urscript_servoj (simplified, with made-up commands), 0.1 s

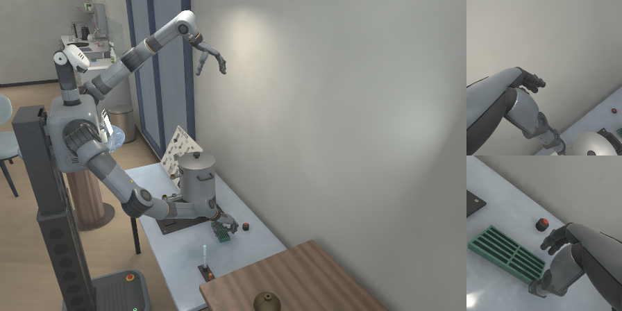R joints 29 40 -62 67 16 -30 61, 618 -252 50, 0 1 -100, 100 2 0, 63, tips 17 7 124, 27 86 124, 6 87 125, -13 40 66. L joints 121 32 -67 40 -98 93 -146, 632 -24 780, 0 0 -100, -100 0 0, 96, tips 17 13 122, 29 -106 123, 6 -107 125, -18 -107 121. Torso joints 785. Base. Camera 174 -1391 1115, 34 82 -46, 93 -38 2
right: servoj([0.5036, 0.6999, -1.0859, 1.1762, 0.2850, -0.5293, 1.0729])
right: rq_move(87)
right: set_thumb([0.017, 0.007, 0.124])
right: set_index([0.027, 0.086, 0.124])
right: set_middle([0.006, 0.087, 0.125])
right: set_ring([-0.013, 0.040, 0.066])
left: servoj([2.1189, 0.5600, -1.1640, 0.7063, -1.7142, 1.6245, -2.5396])
left: rq_move(0)
left: set_thumb([0.017, 0.013, 0.122])
left: set_index([0.029, -0.106, 0.123])
left: set_middle([0.006, -0.107, 0.125])
left: set_ring([-0.018, -0.107, 0.121])
set_torso([0.785])
set_base([0.000, 0.000, 0.0000])

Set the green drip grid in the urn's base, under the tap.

right: servoj([0.5015, 0.6435, -1.0856, 1.0782, 0.2596, -0.4788, 1.0725])
right: rq_move(111)
right: set_thumb([0.017, 0.012, 0.124])
right: set_index([0.026, 0.081, 0.124])
right: set_middle([0.006, 0.082, 0.125])
left: servoj([2.1188, 0.5605, -1.1639, 0.7075, -1.7141, 1.6248, -2.5391])
set_base([0.000, 0.000, 0.0001])
